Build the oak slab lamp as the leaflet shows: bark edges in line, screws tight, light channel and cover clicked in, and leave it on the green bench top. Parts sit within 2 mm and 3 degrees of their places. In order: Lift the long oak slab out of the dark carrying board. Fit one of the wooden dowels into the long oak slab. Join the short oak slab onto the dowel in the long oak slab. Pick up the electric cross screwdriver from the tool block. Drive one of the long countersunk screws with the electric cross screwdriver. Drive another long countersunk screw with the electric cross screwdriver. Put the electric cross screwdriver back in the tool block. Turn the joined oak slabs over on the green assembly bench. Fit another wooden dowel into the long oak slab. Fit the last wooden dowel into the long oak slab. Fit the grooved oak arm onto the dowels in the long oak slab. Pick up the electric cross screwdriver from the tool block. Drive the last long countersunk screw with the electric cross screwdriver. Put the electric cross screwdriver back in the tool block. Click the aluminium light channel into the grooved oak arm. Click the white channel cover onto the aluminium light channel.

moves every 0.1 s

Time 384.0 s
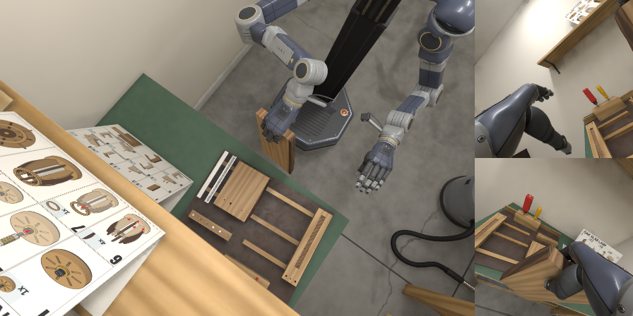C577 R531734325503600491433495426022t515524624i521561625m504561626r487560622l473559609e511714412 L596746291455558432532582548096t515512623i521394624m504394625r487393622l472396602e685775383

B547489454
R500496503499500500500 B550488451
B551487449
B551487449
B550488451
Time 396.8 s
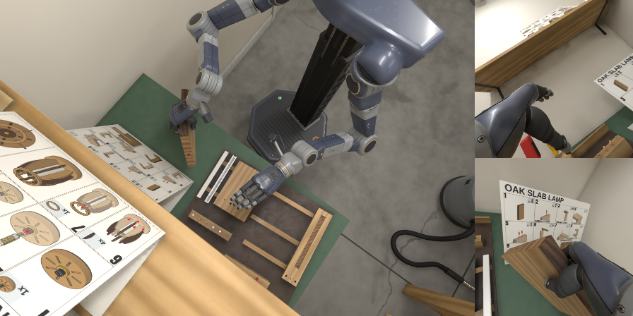C577 R456762339505597475403500477022t516527624i519564626m505563626r488562621l472561609e470743431 L507746279436558450546582535096t515512623i521394624m504394625r487393622l472396602e618775336

R506482505484505497500i501477491m500488494r500497499e505513514
R506484505483505497500e507515515
R506486505483506497500e509517514
R506488505483506498500e511518513
R507490505484506498500e512519513
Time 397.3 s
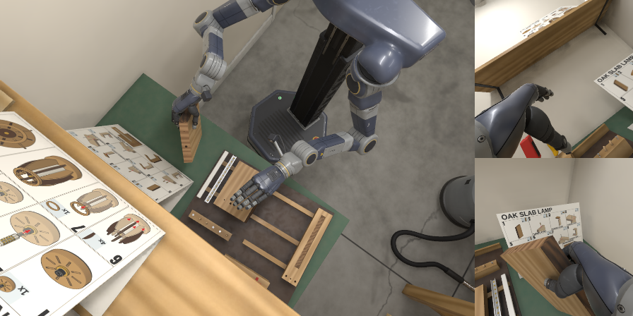C577 R458755340506583445401500488022t516527625i521564626m504563626r487562621l472561609e475752439 L507746279436558450546582535096t515512623i521394624m504394625r487393622l472396602e618775336

R507492505484505499500e515521513
R507494505483505499500e519523514
R507497505483506499500e523524514
R507499505483506500500e528525513
R508501504483506500500t502538483m500489495l500499500e532526513
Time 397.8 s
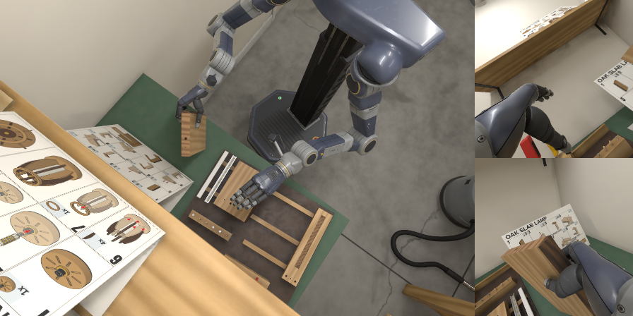C577 R461753341501562421400500499022t516527625i521564626m504563625r487562621l472561609e487766447 L507746279436558450546582535096t515512623i521394624m504394625r487393622l472396602e618775336

R508503504483506500500e537526512
R508504504484505501500e539524511
R507504503486504501500
R505503503488503501500
R504502502492502501500
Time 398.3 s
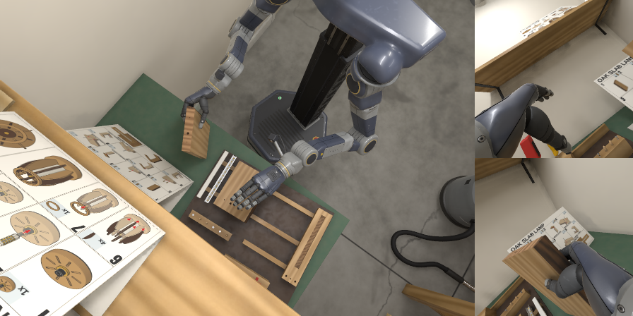C577 R464755342493538408400500508022t515527624i521564626m503563625r487562621l472561609e507777452 L507746279436558450546582535096t515512623i521394624m504394625r487393622l472396602e618775336

R503500502495501500500
hold
hold
hold
hold
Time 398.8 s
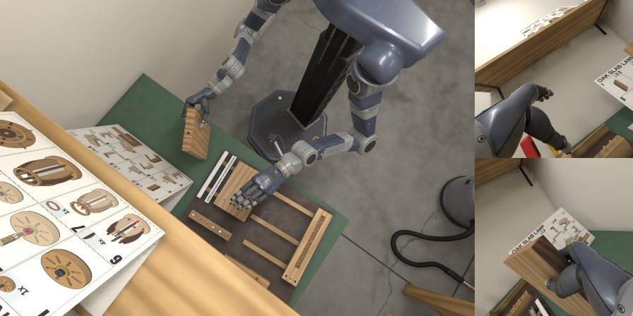C577 R464755342492535407400500509022t514526624i521563626m503563625r487562621l472561609e511779453 L507746279436558450546582535096t515512623i521394624m504394625r487393622l472396602e618775336

Rt504538484r500498500l499498500
R502496501
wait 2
R501498502
hold
R501498501
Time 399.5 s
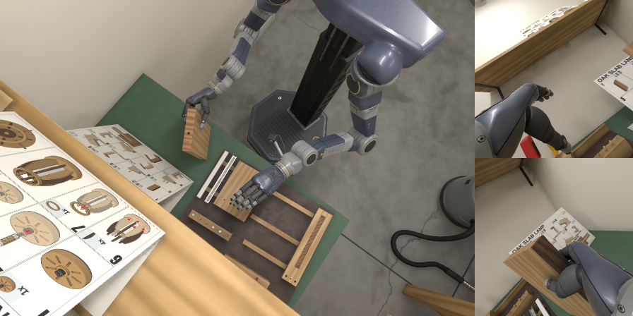C577 R464755341492535407400500509022t514526624i521563626m503563625r487563622l471561609e510779452 L507746279436558450546582535096t515512623i521394624m504394625r487393622l472396602e618775336

R500498498499500501500
R499498495499500502500
R499498493499500502500
R499498492499500502500
R499498491499500502500t505538483r500497499l500497499
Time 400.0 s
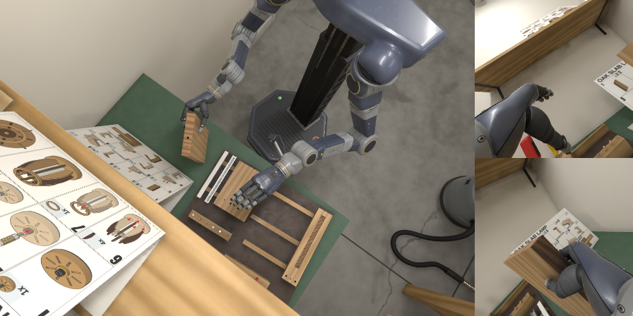C577 R463755337491534406400497509022t514526624i521563626m503563625r487563622l471561610e508778451 L507746279436558450546582535096t515512623i521394624m504394625r487393622l472396602e618775336

R499498491500499502500
R500498493500499502500
R500499496
R500500500499500501500
R501501504
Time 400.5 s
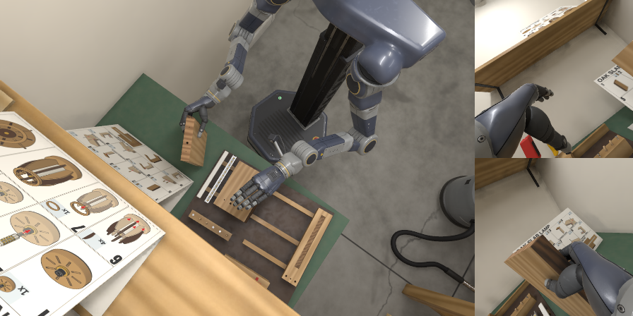C577 R463756334491534406400494508022t515526624i521563626m503563625r487562622l471560609e505777449 L507746279436558450546582535096t515512623i521394624m504394625r487393622l472396602e618775336

R502502508
R502501509500500500500e505502506
R502502510e505501506
R501502510
R502503510
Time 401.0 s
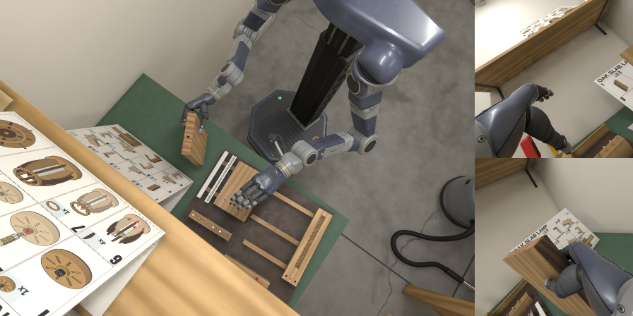C577 R463758338491534406400494508022t515526624i521563626m503563625r487562622l471560609e510778452 L507746279436558450546582535096t515512623i521394624m504394625r487393622l472396602e618775336

R502503509501500500500
R502504509
R502504508
R501503506
R501502503
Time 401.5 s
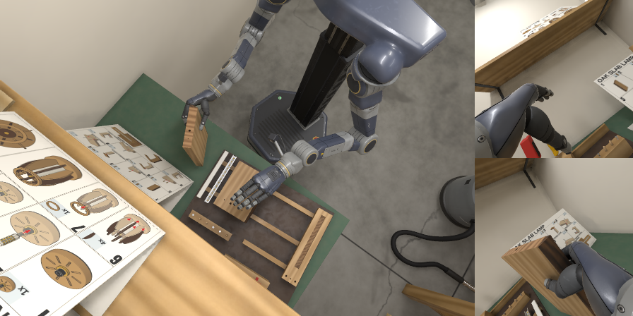C577 R464760342491534406400494508022t516527624i521563626m504563625r487562622l471560609e516780454 L507746279436558450546582535096t515512623i521394624m504394625r487393622l472396602e617775336

Rt503538484r500498500l502498500
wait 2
Lm500501500
Li498500500m500515500r500508501l500501501
Li496500500m500547485r500538496l502520507
Li495500500m501555465r502563471l505552499
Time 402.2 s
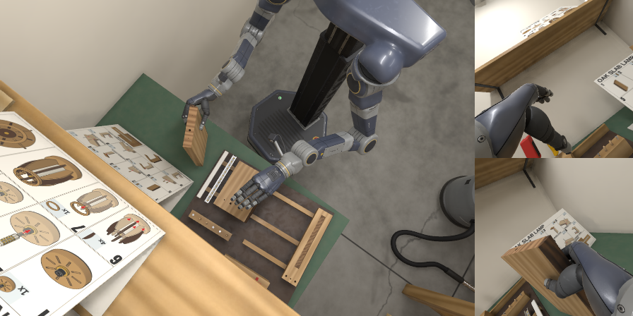C577 R464760342491534406400494508022t516526625i521563626m504563625r487562622l471560610e517780454 L507746279436558450546582535093t515512623i519394624m504413624r487406623l472400605e617775336

Lm502542453r502554450l507563471
Li498500500m502518464r502527451l505542452
Lr501505472
Lm501502494l500500484
Rt502537484r500497500l502497499 Ll501500498
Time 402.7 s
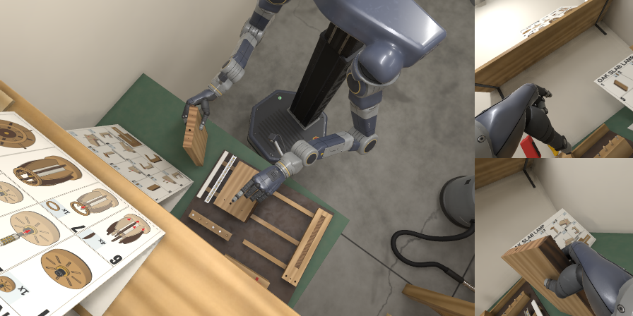C577 R464760342491534406400494508022t516526625i521563626m504563625r487562622l471560610e517780454 L507746279436558450546582535072t515512623i516395624m506456575r490460567l478461562e617775336

R501500501 L499501499500499499500t500492501i500508501m500500499r500500499l501500497
R501499502499500500500 L497505496500497498500t500488501i500511501r500500499
R502499502498500501500r501496499l502498499 L493511493500495497500t500488501i500512501
L489517489500491495500t500488500i500513500
R503499502500501501500 L485521485501489492500t500487500i500514500
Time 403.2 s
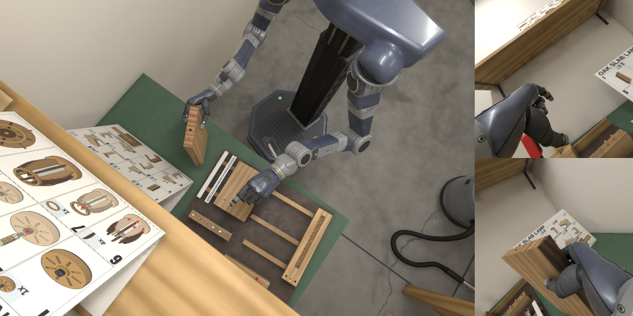C577 R464760342490533406401493508022t515526624i521563626m504563625r487562623l472560609e520781454 L504751275443561445547579539051t515499624i516409625m506456574r490460566l479461560e611777337

L483522483502488490500t500487500i500513500
R502499501t502538484m501490496r500496499l501499500 L484520483504487490500t500488500i500513500
L486516485507488489500t500489500i500512500
L489511487509490489500t500491500i500512500
L490508488511491489500t500491500i500511500
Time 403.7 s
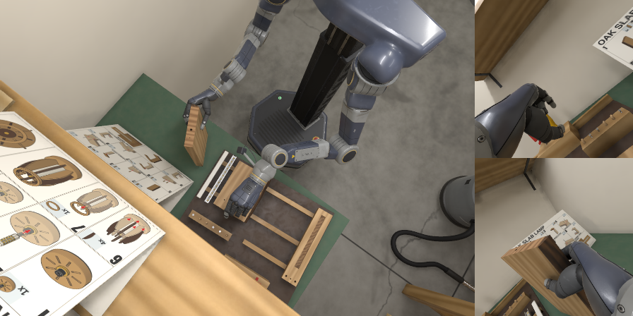C577 R464760343489533406401493509022t515526624i521563626m504563625r486562623l472560609e521781454 L496762266469576443551564557022t515480624i516430625m506456574r490460566l479461560e597772325

L491507489512493488500t500491500i499504500e474476469
L493507489513494488500t500494500i500502500e475475472
L495508488514496489500t501490498i502512497m500500499r500500499l500500499
L495509488515498491500t500498500i500502500m500500501r500499500l500499500
L496510485516499492500t501490497i501509497m500500499r500500499l500500499
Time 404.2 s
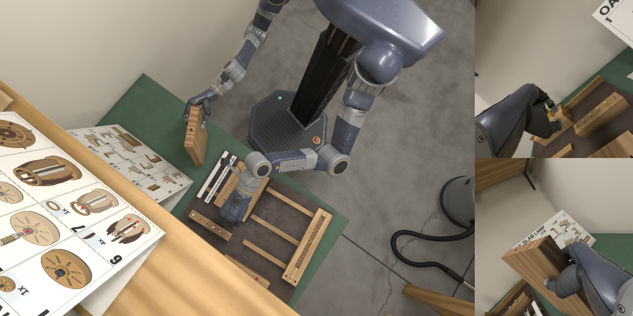C577 R464760343489533406401493509022t515526624i521563626m504563625r486562623l472561609e521781454 L493767260491592463555536576004t516469624i517442624m506456574r490460566l479461559e584760312

L497513483516501492500t502478492i503519492m500500497r500500497l500499498
L498517481516503494500t500499500i500501500m499500500r500501500l500501500
L499521479516505496500t500495499i500504499m500500499r500500499l500500499
Rt501537484r501495498l500498499 L500524479514505498500t499510503i498488503m500500502r500500502l500500502
L501526482511505499500i498490502
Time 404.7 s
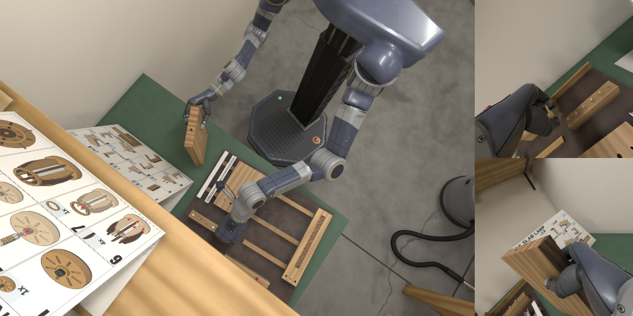C577 R464760343489533406401493509022t515526624i521563626m504563625r487562623l472560609e521781454 L492778250500600492562506578000t516461622i517446623m506456573r490460565l478461558e578751306

L501525488507504500500
L501522494503502500500i499497501
L501517498501501500500
L501511500
L501505501
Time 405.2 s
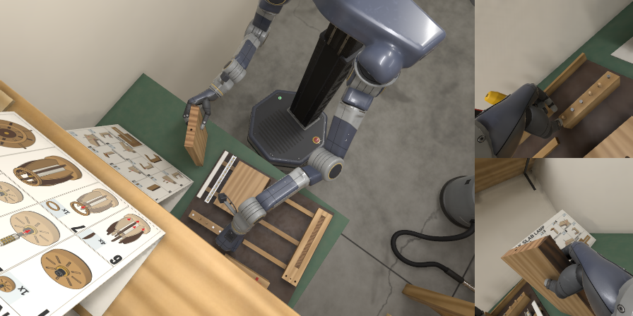C577 R464760342489532406401493509022t515526624i521563626m504563625r487562623l472560609e521781454 L492789247501600500565500576008t515470624i515437625m506456574r490460566l478461560e576750306

L501502501
hold
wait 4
L501498501
hold
hold
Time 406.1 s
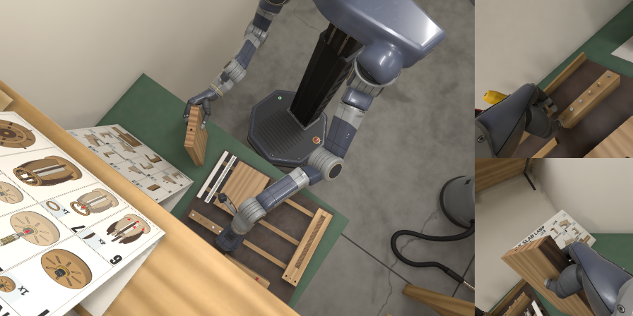C577 R464760342489532406401493509022t515526624i521563626m504563625r487562623l472560609e521781454 L492790246501600500565500576008t515470624i515437625m506456574r490460566l478461560e576751306

hold
L501501501t500498500i500502500
L501504502500500501500t500496499i500503499m500500498r500499498l501500498
L501508502t500498500i500501500m500501500r500499500l501500500
L501509501t500497499i500503499m500500498r500500498l501500498
L501509501t499500500i500499500m500500501r500500501l500500501
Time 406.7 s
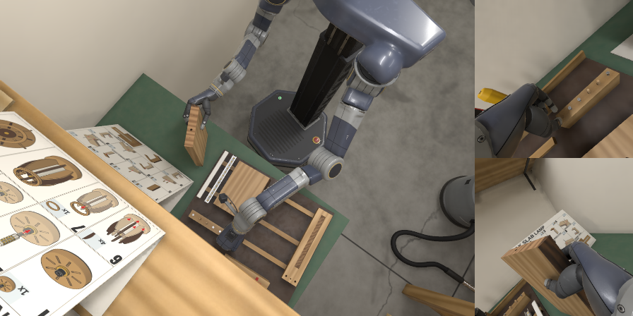C577 R464760342489532406401493509022t515526624i521563626m504563625r487562623l472560609e521781454 L492793247500600500565500576004t516467624i516439625m506457573r490459565l479461559e576752307

L501508501t500498500i500502500m500500498r500500499l500500499
L501506502t500499500i500501500m500500498r500500498l500500498
L500504502m500500497r500500497
L500502501t500503501i500498501m500500502r500500502l500500501
Lm500500502r500500502
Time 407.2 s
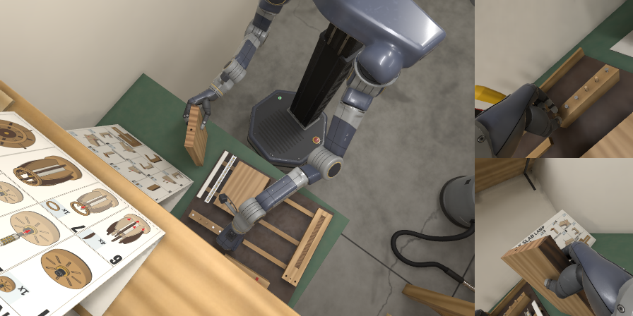C577 R464760342489532406401493509022t515526624i521563626m504563625r487562623l472560609e521781454 L492797247500600500565500576002t515466624i516441625m506456571r490460563l479461557e576753308

hold
Lt500501500m500500502r500500501l500500501
Lt500495500i500505500
Lt500494500i500506500
Li501506500
Lt500495500i501506500
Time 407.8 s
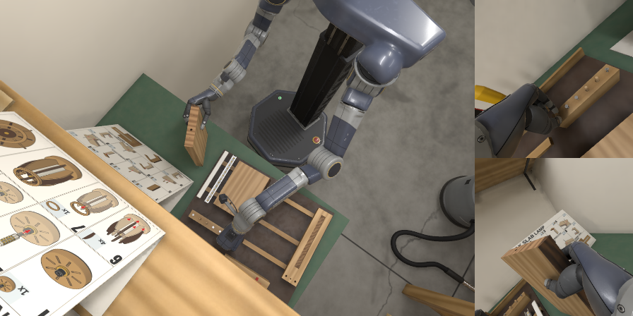C577 R464760342489532406401493509022t515526624i521563626m504563625r487562623l472560609e521781454 L492797247500600500565500576000t515464625i516443626m506457575r490460566l478461559e576753308

Lt500497499i501504499m500500499
Lt500496498i500506497m500500497r500500498l501500498
Li501506497r500500497
Rl502499500 Lt501494498i501504498m500500497l500500497
Lt501495499i501503499m500500497r500500497
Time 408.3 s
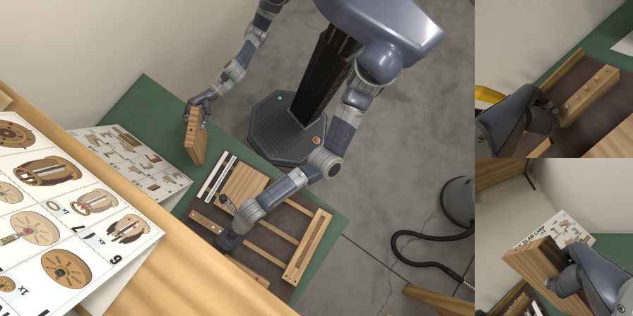C577 R464760342489532406401493509022t515526624i521563626m504563625r487562623l472560609e521781454 L492797247500600500565500576000t515464624i516445626m506457572r490460563l479461557e576753308

hold
Lm500500498r500499498l500499499
hold
hold
L501497501
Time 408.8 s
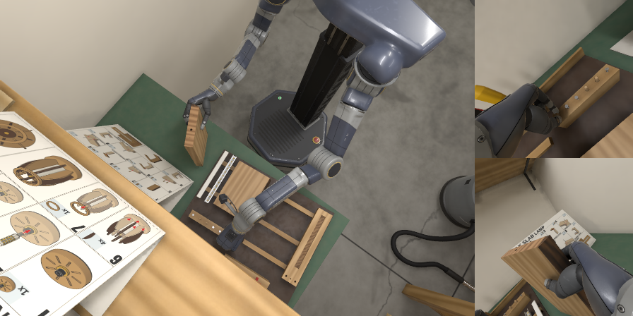C577 R464760342489533406401493509022t515526624i521563626m504563625r487562623l473561609e521781454 L492797247500600500565500576000t515463624i517444626m506456569r490459561l478460555e576753308

L501496501
L501493501e500495496
Rl499499500 L501491501
L501488502500501501500
L501486505500501502500
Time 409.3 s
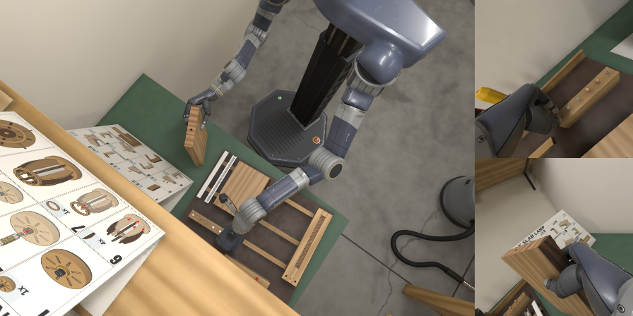C577 R464760342489533406401493509022t515526624i521563626m504563625r487562623l472561609e521781454 L492793247499600500565501576000t515463624i517444626m506456569r490459561l478460555e577752307

Rl500498499 L501484511499503504500
L501482517498505507500
L502478523497507510500
L502475528497509513500
L501473531498510514500
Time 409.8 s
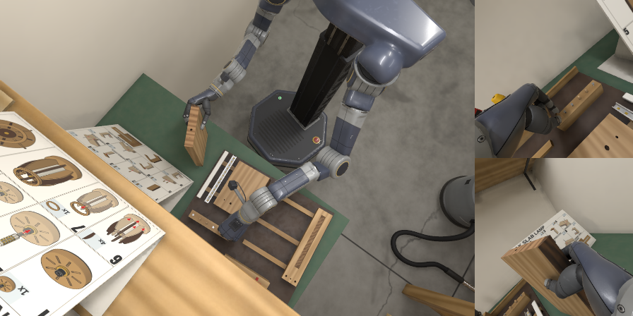C577 R464760342489533406401493509022t515526624i521563626m504563625r487562623l472560609e521781454 L492784255487599497571512570000t515463624i517444626m506456569r490459561l478460555e586759311

L500471532499511514500
L499468531500512513500
L498467530501513512500e510504502
L495465529503514510500e505496495
L493463527505515508500
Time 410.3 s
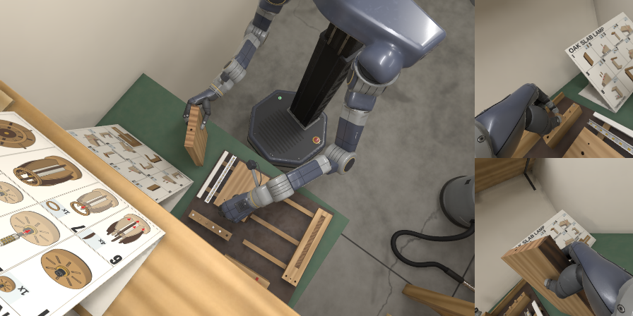C577 R464760342489532406401493509022t515526624i521563626m504563625r487562623l472560609e521781454 L490765273461592503580532551000t515463624i517444626m506456569r490459561l478460555e592764314

L491460524508516505500
L489460523510515502500
L486459522510514499500
L484459522510513496500
L481459524510510492500t502496499i500505498l501500499
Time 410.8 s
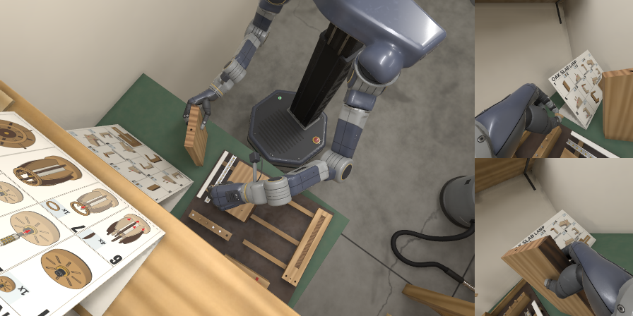C577 R464760342489532406401493509022t515526624i521563626m504563625r487562623l472560609e521781454 L483744286464589529591527533000t515463624i517444626m506456569r490459561l478460555e583751304

L480461528508506490500
L480465532505501488500e469458490
L481469535501496487500
L483475536497492488500
L485481537494489489500
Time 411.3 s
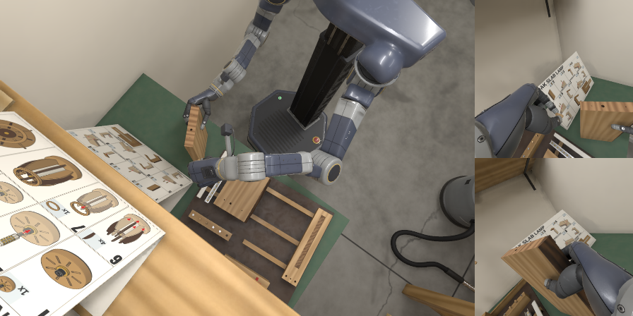C577 R464760342489532406401493509022t515526624i521563626m504563625r487562623l472560609e522781454 L472726303483592535594504535000t517463624i516444626m506456569r490459561l479460555e566729300

L488486536492488490500
L490489534491487492500
L492491533490487493500
L493493532489487493500e475473514
L493496530489487493500
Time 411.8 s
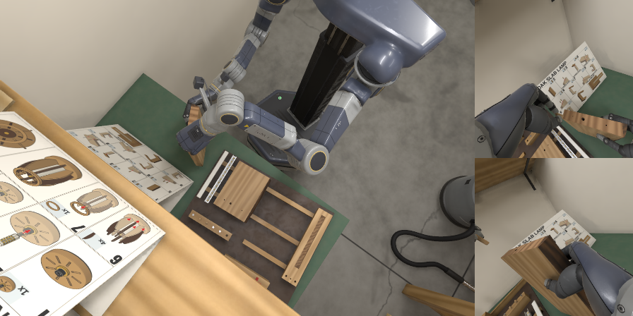C577 R464760342489532406401493509022t515526624i521563626m504563625r487562623l472560609e521781454 L467721320492598516582497557000t517463625i516444626m506456569r490459561l479460555e553716305

L493499528490488493500t499496499
L495503523492491495500
L497507517493493497500
L499512510496495498500
L501515506498498499500
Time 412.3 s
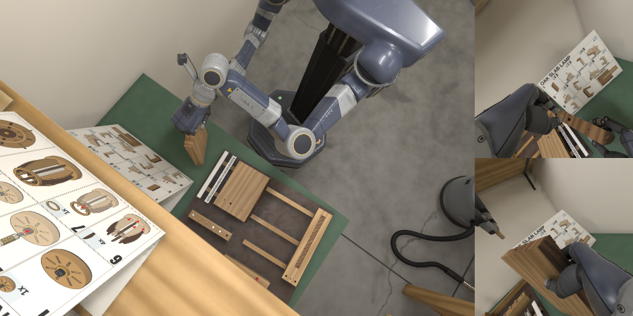C577 R464760343489532406401493509022t515526624i521563626m504563625r487562623l472560609e521781454 L464724330499600501572500570000t516464625i516444626m506456569r490459561l479460555e543710314

L501514503
L501510501500500500500
Rr501494498l501499500 L501506500
L502504500
hold
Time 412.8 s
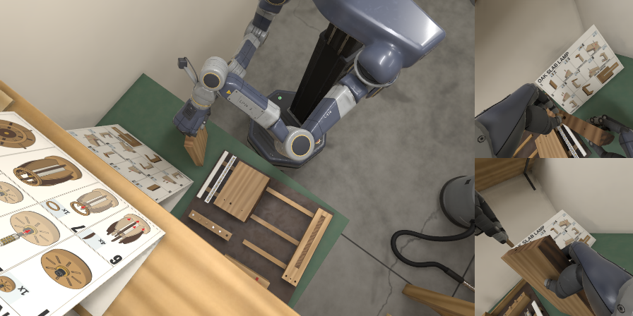C577 R464760343489532406401493509022t515526624i521563626m504563625r487562623l472561609e521781454 L464729331500600500571500570000t516464625i516444626m506456569r490459561l479460555e543714314

hold
L501499501
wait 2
L501500501500500499500
L501502501500500498500
L501502502500500498500
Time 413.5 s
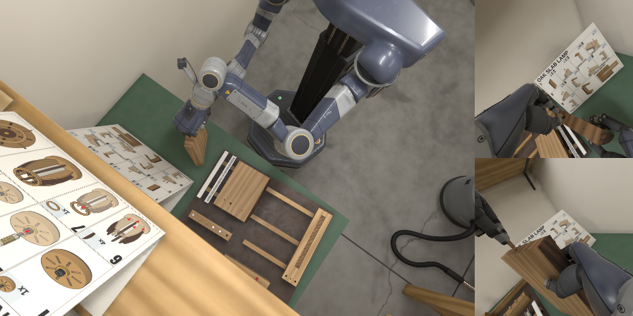C577 R464760343489532406401493509022t515526624i521563626m504563625r487562623l472561609e521781454 L464730331502600501571498570000t516464625i516444626m506456569r490459561l479460555e543713314

L501502502500500498500
hold
hold
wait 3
L502500500
hold
